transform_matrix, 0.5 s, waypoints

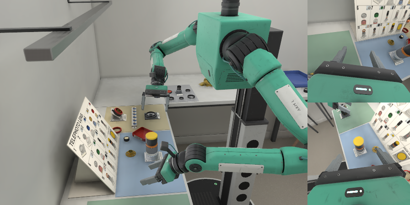R 381 -5 221, 19 74 -65, 97 -25 0, 110. L 444 376 149, 74 -35 -57, -42 -91 0, 75. Base. Camera 482 1045 776, -8 -89 -44, -100 10 -1
right matrix: 0.164 0.968 0.189 0.381 0.629 -0.250 0.736 -0.005 0.760 -0.002 -0.650 0.221; gripper: 0.110
left matrix: 0.522 -0.424 0.740 0.444 -0.241 -0.906 -0.349 0.376 0.818 0.004 -0.575 0.149; gripper: 0.075
base: 0.000 0.000 0.000

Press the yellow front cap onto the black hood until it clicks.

done
